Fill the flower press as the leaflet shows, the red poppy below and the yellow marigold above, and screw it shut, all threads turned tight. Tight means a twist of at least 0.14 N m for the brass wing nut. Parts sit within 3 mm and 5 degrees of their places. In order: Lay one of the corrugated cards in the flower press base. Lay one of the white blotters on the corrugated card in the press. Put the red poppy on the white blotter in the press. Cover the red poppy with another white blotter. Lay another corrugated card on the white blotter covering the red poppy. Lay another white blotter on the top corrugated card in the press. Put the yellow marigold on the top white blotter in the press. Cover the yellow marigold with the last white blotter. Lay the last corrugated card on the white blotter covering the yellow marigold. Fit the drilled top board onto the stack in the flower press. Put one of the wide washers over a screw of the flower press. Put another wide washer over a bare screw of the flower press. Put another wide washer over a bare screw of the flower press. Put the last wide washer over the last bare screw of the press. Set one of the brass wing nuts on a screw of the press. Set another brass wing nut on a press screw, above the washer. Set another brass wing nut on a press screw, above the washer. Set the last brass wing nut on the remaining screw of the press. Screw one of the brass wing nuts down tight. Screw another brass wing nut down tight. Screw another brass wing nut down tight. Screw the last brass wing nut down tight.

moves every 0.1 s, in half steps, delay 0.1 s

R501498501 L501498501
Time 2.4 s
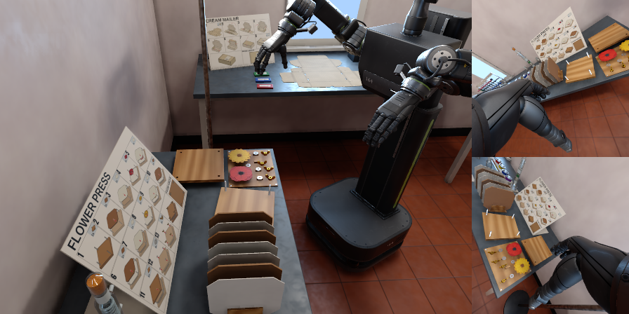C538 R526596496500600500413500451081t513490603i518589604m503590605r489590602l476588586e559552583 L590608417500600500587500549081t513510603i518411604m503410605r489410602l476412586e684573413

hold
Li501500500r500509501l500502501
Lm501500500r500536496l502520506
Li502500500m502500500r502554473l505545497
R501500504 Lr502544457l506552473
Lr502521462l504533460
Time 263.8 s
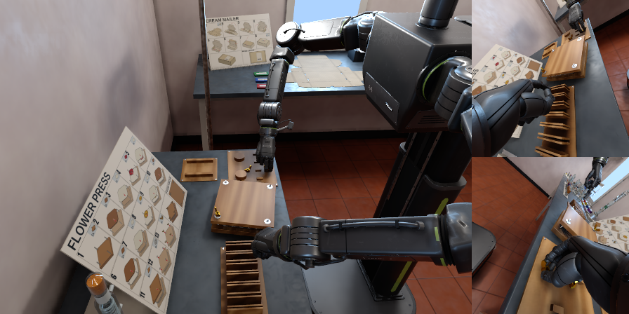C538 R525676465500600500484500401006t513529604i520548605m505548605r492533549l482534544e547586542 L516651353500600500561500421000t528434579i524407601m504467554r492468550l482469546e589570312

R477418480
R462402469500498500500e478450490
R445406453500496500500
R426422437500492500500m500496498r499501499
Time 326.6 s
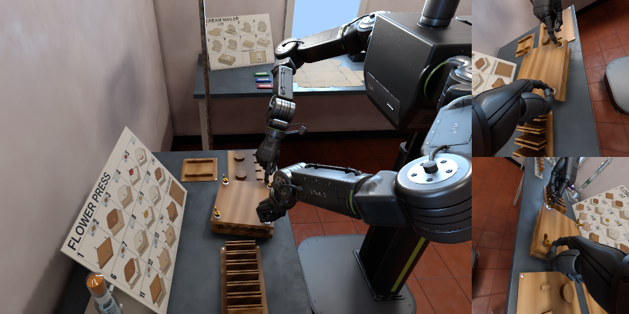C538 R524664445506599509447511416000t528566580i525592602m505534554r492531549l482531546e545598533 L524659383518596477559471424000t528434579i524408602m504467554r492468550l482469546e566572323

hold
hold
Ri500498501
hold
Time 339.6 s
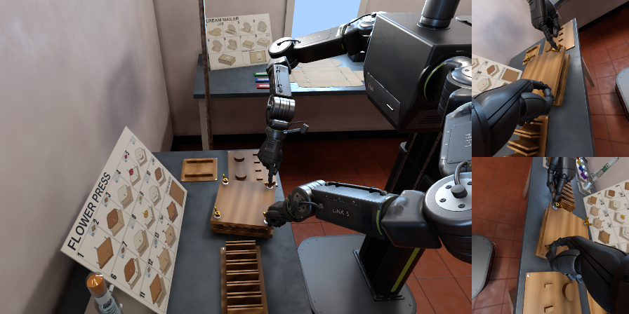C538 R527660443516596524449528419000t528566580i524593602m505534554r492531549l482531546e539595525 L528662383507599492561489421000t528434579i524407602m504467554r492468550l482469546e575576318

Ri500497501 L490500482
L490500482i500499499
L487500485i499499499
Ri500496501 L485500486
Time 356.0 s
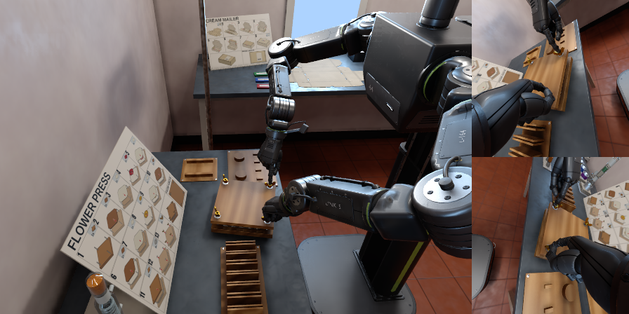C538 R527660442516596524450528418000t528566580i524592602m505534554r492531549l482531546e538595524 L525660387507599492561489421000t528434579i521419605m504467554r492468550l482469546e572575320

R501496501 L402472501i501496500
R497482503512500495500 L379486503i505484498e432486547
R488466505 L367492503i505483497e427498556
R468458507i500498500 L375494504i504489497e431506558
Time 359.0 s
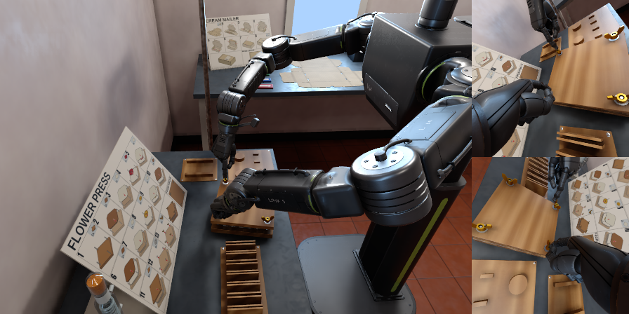C538 R491657447518594529450534420000t528566580i524592602m505534554r492531549l482531546e532589515 L493659387507599492561489421000t528434579i524408602m504467554r492468550l482469546e554576334

R506528510
hold
R505526509
Ri499500500
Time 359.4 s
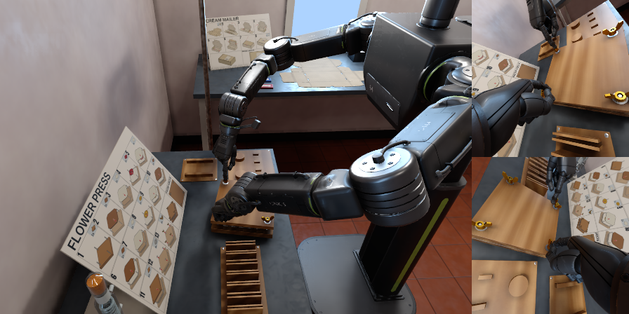C538 R492659447517595526450531419000t528566580i525593602m505534554r492531549l482531546e533591516 L493662387506599492561489422000t528434579i524408602m504467554r492468550l482469546e554578335

hold
Ri499499500
hold
Ri498499500
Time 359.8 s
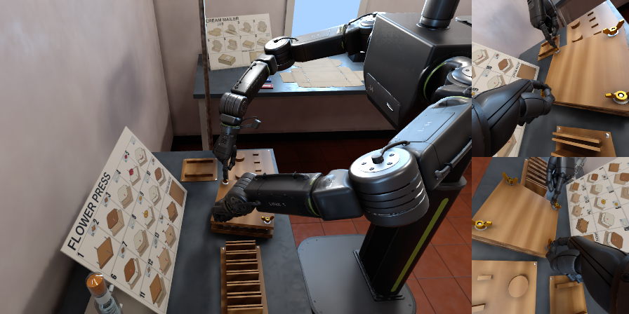C538 R492659448516596524450529419000t528566580i525593601m505534554r492531549l482531546e533591517 L493662387507599492561489422000t528434579i524408602m504467554r492468550l482469546e554578335

Ri498498501 L500500500
Ri498499501
Ri498500501
Ri498499501
Ri498498501
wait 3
L497502500
hold
Ri498497502
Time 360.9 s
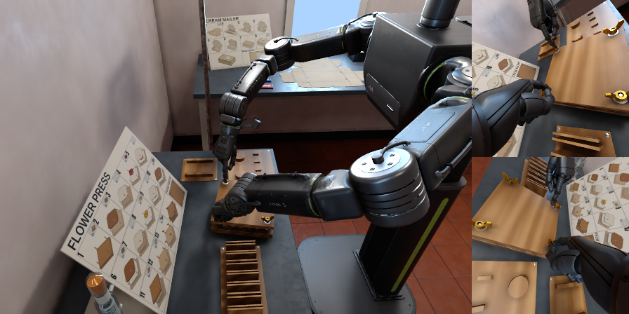C538 R492659447516596524450529419000t528566580i525593601m505534554r492531549l482531546e533591517 L493662387506599492561489422000t528434579i524408602m504467554r492468550l482469546e554578335

hold
hold
L493498495
Ri498499501 L491496490
Ri497498501 L488496487
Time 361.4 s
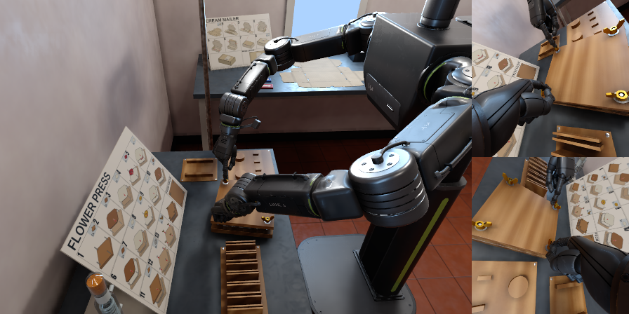C538 R492659447516596524450529419000t528566580i524593602m505534554r492531549l482531546e533591517 L493662387506599492561489422000t528434579i524408602m504467554r492468550l482469546e554578335

Ri497497501 L488498484
Ri497495501 L487500485
Ri497496501 L487502488
Ri498498500 L484502490
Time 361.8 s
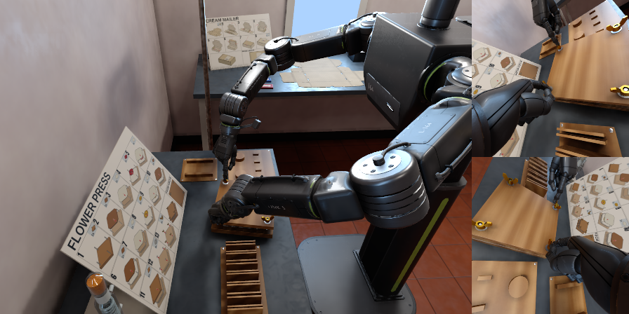C538 R492659447516596524450529419000t528566580i524593602m505534554r492531549l482531546e533591517 L491662385507599492561489421000t528434579i525407602m504467554r492468550l482469546e554579334

L481500493i498500500
L479500497
Ri498497501 L479500500i497500500
Ri498498501 L479502503
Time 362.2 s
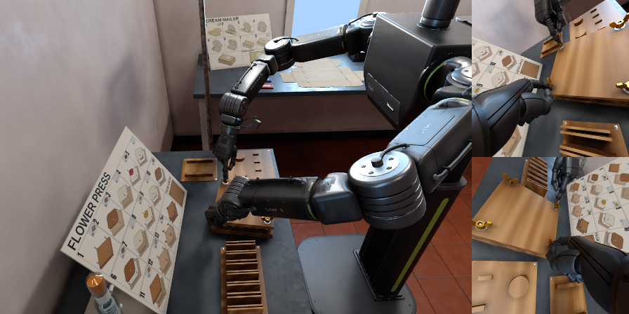C538 R492659447516596524450529419000t528566580i524593601m505534554r492531549l482531546e533591517 L489662384507599492561489421000t528434579i528408602m504467554r492468550l482469546e554580335

L480502504
L482502510i496498499
Ri498498502 L485500513i496497499
R504522507 L489500518
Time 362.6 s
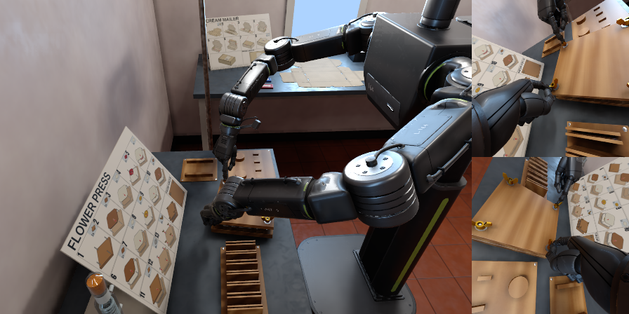C538 R492659447516596524450529419000t528566580i524593601m505534554r492531549l482531546e533591517 L486662384507599492561489421000t528434579i525411603m504467554r492468550l482469546e552581337

Ri498497502 L492500518e488494513
L495500518i499494498
L499500520
L502500520i501493497
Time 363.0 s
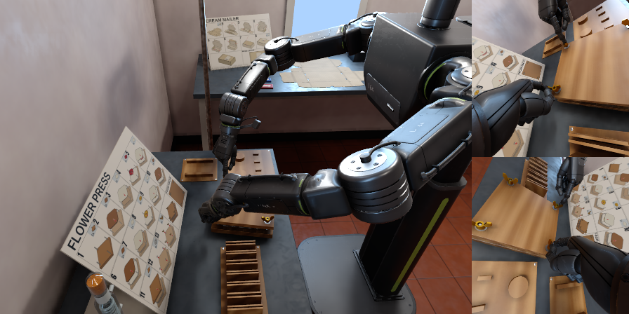C538 R492659447516596524450529419000t528566580i524592602m505534554r492531549l482531546e533591517 L485662387507599492561489421000t528434579i521411603m504467554r492468550l482469546e551581339

L506500519i501493497
L509500516
L512500513
L515500511i504497499
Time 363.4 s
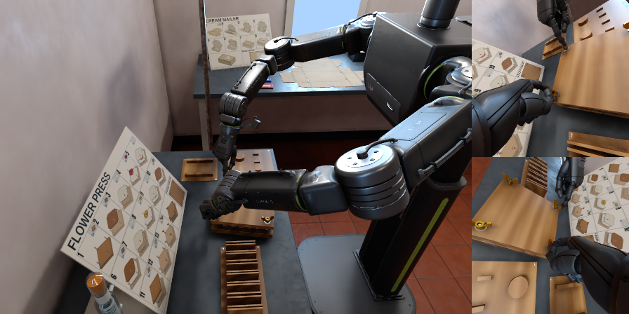C538 R492659447516596524450529419000t528566580i524592602m505534554r492531549l482531546e533591517 L485662389507599492561489422000t528434579i520406601m504467554r492468550l482469546e550580340

L516502510
L518502505i505499500
L518502503
L517500498i504501500
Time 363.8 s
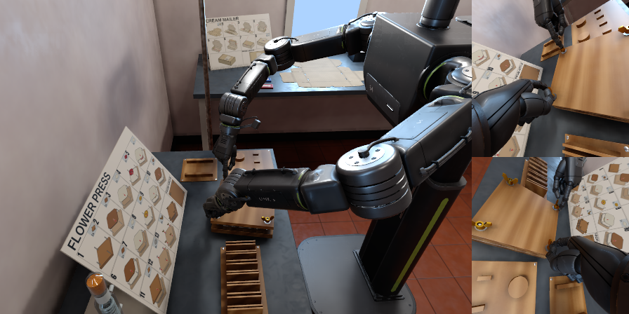C538 R492659447516596524450529419000t528566580i524592602m505534554r492531549l482531546e533591517 L488662391506599492561490422000t528434579i522403600m504467554r492468550l482469546e550579339

L516500494
Ri498498500 L515502490i503502501
L512502487i502503501
L509502486
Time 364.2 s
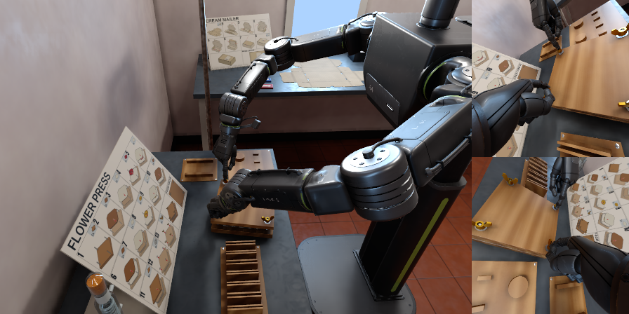C538 R492659447516596524450529419000t528566580i524592602m505534554r492531549l482531546e533591517 L490662390506599492561489422000t528434579i525402600m504467554r492468550l482469546e552578337

Ri497496501 L508500485i501505502
L504500483i500505502
L500500482i500506502
Ri497496502 L497502481i499507502
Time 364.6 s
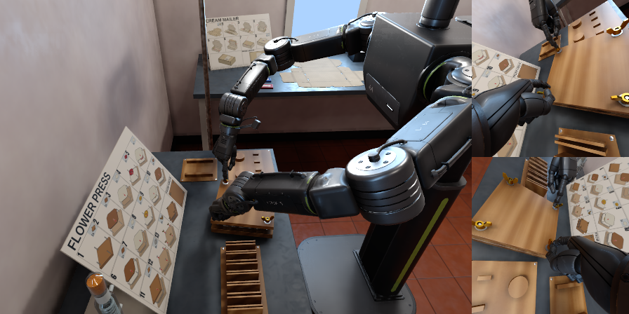C538 R492659447516596524450529419000t528566580i524593601m505534554r492531549l482531546e533591517 L492662388506599492561490422000t528434579i527403600m504467554r492468550l482469546e553578335

L493502483i498506502
Ri497496503 L491502484i498505502
Ri497495503 L487500485i498506502
L484500488i497506503
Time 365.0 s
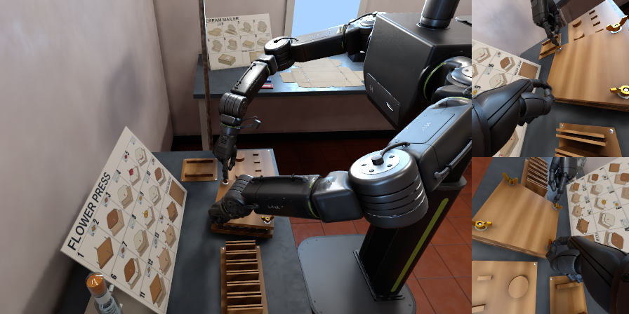C538 R492659447516596524450529419000t528566580i524593601m505534554r492531549l482531546e533591517 L491662385506599492561489421000t528434579i527406601m504467554r492468550l482469546e554579335

Ri498496502 L481502490i497506503
L480502496i497505502
L480502502i497501501
L480502504i497500500
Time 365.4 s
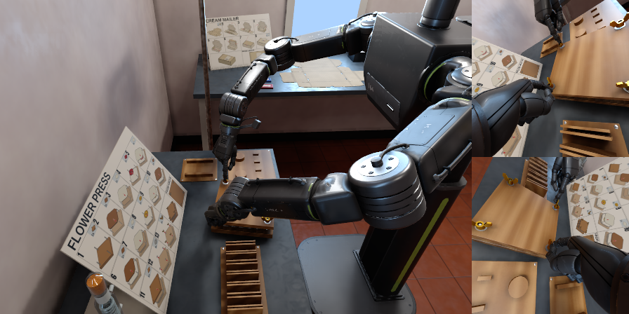C538 R492659447516596524450529419000t528566580i524592602m505534554r492531549l482531546e533591517 L489662384507599492561489421000t528434579i526413604m504467554r492468550l482469546e554580335

L481502506i496499500
L482500510
L485500513i497497499
L488500516i499496499e486496515
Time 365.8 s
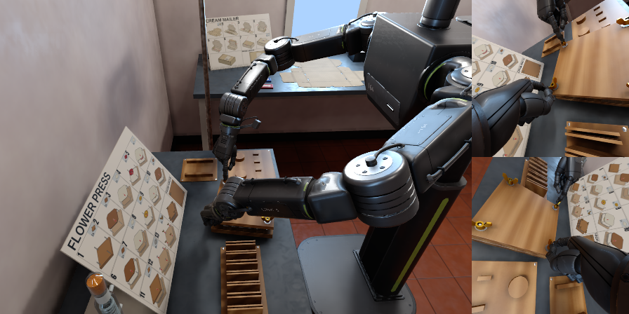C538 R492659447516596524450529419000t528566580i524592602m505534554r492531549l482531546e533591517 L486662384507599492561489421000t528434579i523415604m504467554r492468550l482469546e552581337

Ri498497501 L490500516i500495499
L495500518i500494498
L499500520i501493498
L502500520i501492497
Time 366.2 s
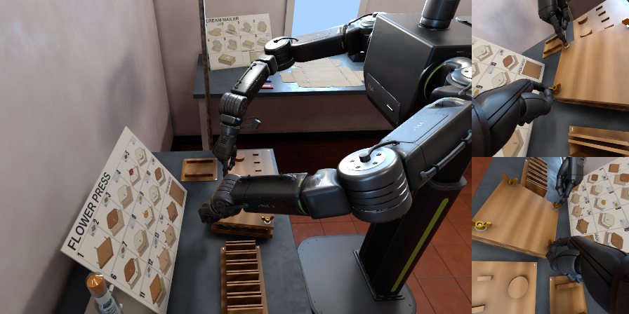C538 R492659447516596524450529419000t528566580i524592602m505534554r492531549l482531546e533591517 L485662387507599492561489421000t528434579i522415605m504467554r492468550l482469546e550580339

L506500519i502491497
L507500517i502492497
L512500516i503492497
L515500514i503492496
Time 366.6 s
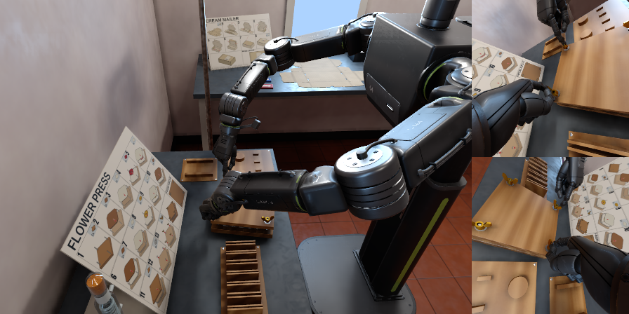C538 R492659447516596524450529419000t528566580i524592602m505534554r492531549l482531546e533591517 L485662389506599492561489422000t528434579i521409603m504467554r492468550l482469546e550580340

L516502510i504493497
L518502505i504496498
L518502503i504498499
L520502498i503502500
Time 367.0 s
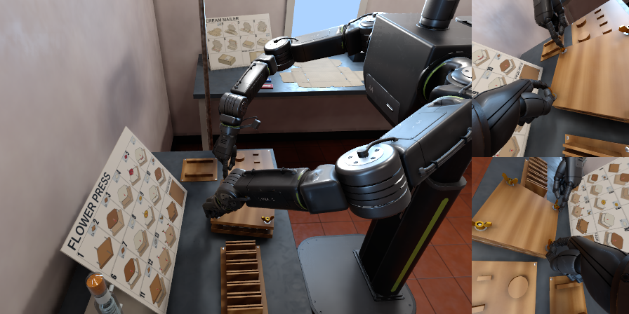C538 R492659447516596524450529419000t528566580i524592602m505534554r492531549l482531546e533591517 L487662391506599492561490422000t528434579i524400599m504467554r492468550l482469546e550579339

L516502494
L515500490
L511500488i499505503
L509500486i498505503
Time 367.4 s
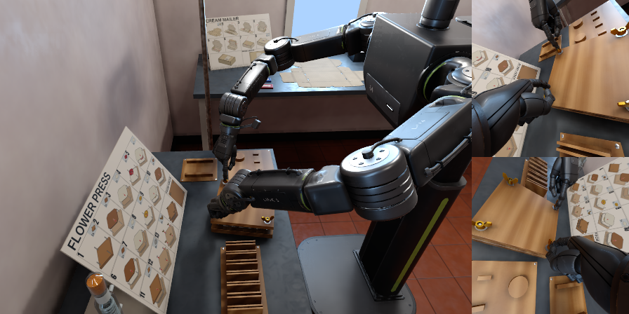C538 R492659447516596524450529419000t528566580i524593602m505534554r492531549l482531546e533591517 L490662390506599492561489422000t528434579i527402599m504467554r492468550l482469546e551578337

L505500485i498505502
Ri497497501 L504502483i498503501
L501502483
L499502487
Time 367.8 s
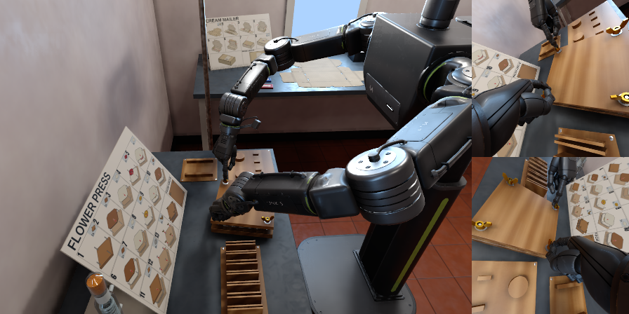C538 R492659447516596524450529419000t528566580i524592602m505534554r492531549l482531546e533591517 L492662388506599492561489422000t528434579i525408602m504467554r492468550l482469546e553578336

hold
hold
hold
hold
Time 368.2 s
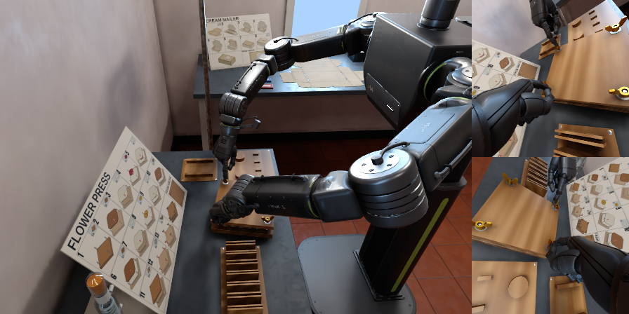C538 R492659447516596524450529419000t528566580i524592602m505534554r492531549l482531546e533591517 L492662386506599492561489422000t528434579i524408602m504467554r492468550l482469546e554578335

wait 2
L497500497
L495500491
Ri498496502 L491500490
L488500489
L485500492
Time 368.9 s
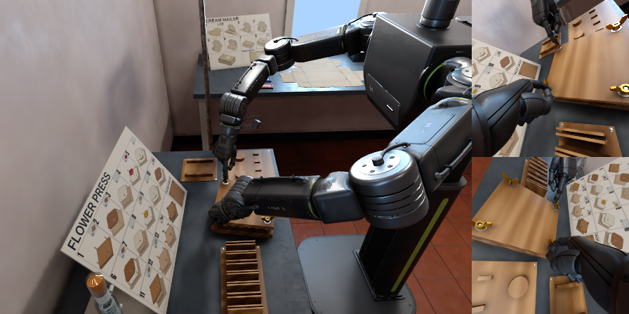C538 R492659447516596524450529419000t528566580i524592602m505534554r492531549l482531546e533591517 L491662385507599492561489422000t528434579i524408602m504467554r492468550l482469546e554579335

L483500493
L480502496e495502510
L480502499e488502513
L479502503
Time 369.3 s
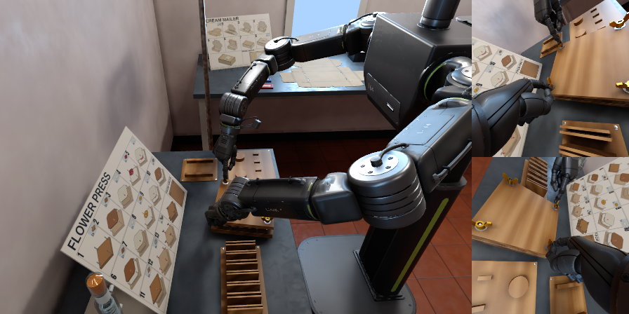C538 R492659447516596524450529419000t528566580i524593602m505534554r492531549l482531546e533591517 L489662384507599492561489421000t528434579i527409602m504467554r492468550l482469546e554580335

L478502506
L481500509i497497499
L482500513i497496499
L488500516i497496499
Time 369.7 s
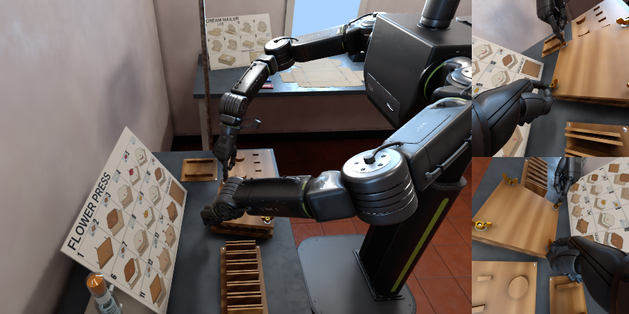C538 R492659447516596524450529419000t528566580i524592602m505534554r492531549l482531546e533591517 L486662385507599492561489421000t528434579i525411603m504467554r492468550l482469546e552580337

L492500518i498495498
L493500519
L497500521i500493498
L502500520i501493498
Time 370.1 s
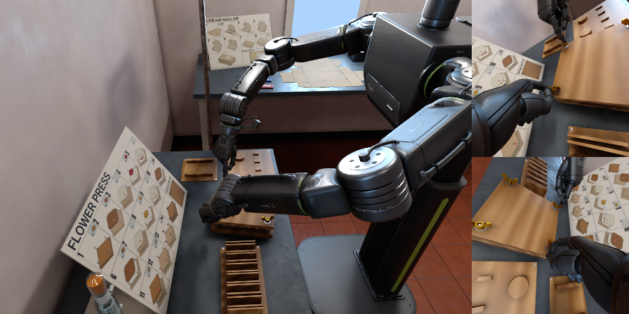C538 R492659447516596524450529419000t528566580i524592602m505534554r492531549l482531546e533591517 L485662387507599492561489421000t528434579i522411603m504467554r492468550l482469546e550580339

L506500519i501493498
L509500516
L513500515
Ri497497501 L513502512i502499499
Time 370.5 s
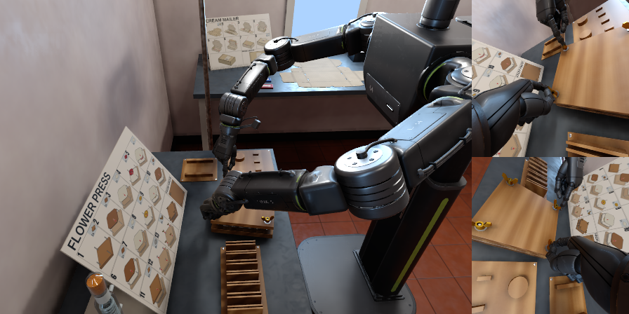C538 R492659447516596524450529419000t528566580i524592602m505534554r492531549l482531546e533591517 L486662390507599492561489422000t528434579i521405602m504467554r492468550l482469546e550580340

L516502510
L518502505i503499499
L518500503i503499499
L517500498
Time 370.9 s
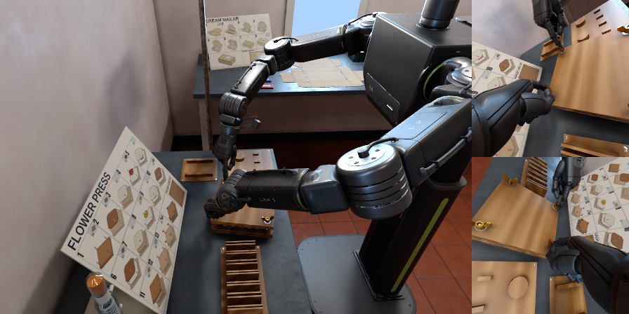C538 R492659447516596524450529419000t528566580i524592602m505534554r492531549l482531546e533591517 L488663391506599492561489422000t528434579i521404601m504467554r492468550l482469546e550579339

L516500494i504501500
L516500491
L513500488i504502500
L511500485i504505502
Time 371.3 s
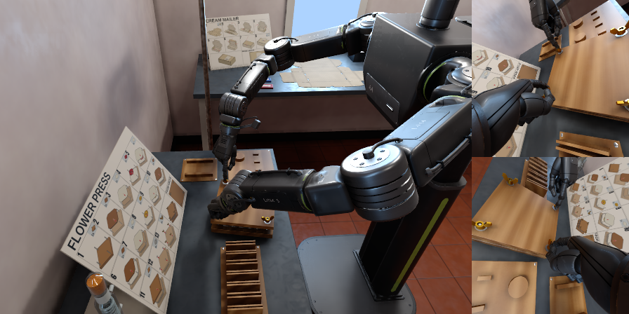C538 R492659447516596524450529419000t528566580i524592602m505534554r492531549l482531546e533591517 L491662390506599492561489422000t528434579i524402599m504467554r492468550l482469546e551578337

L507502483i503506502
L503502482i501506503e505496493
L500502482i500506503
L495500483i499506503
